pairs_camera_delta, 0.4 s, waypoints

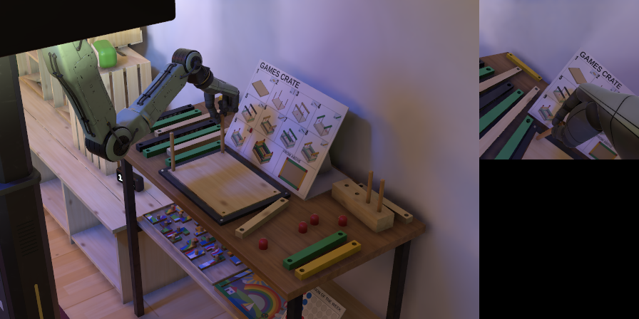R -59 -130 2418, 2 86 50, 81 -31 50, 0, tips 19 46 148, 26 63 150, 8 53 84, -13 50 74. Base. Camera 1289, 0 -85 -52

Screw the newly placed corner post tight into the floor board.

position x=+2 y=+0 z=-2 rotation rx=-0.1 ry=+0.1 rz=+0.0 grip=+3 thumb thumb_x=-5 thumb_y=-7 thumb_z=+0 index index_x=+1 index_y=+8 index_z=+1 middle middle_x=+0 middle_y=+0 middle_z=+0 ring ring_x=+0 ring_y=+0 ring_z=+0 | base forward=+0 left=+0 turn_left=+0.0
